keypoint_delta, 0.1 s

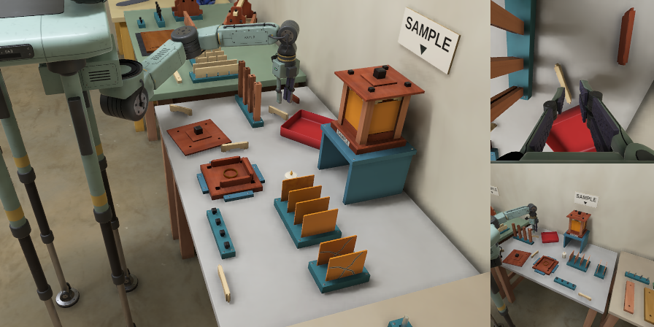R 155 784 1489, 0 100 -1, 88 1 48, 25. Base. Camera 859, 1 59 81, 100 -2 0

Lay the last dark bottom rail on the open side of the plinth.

R521512556503500501502499503 B500500500
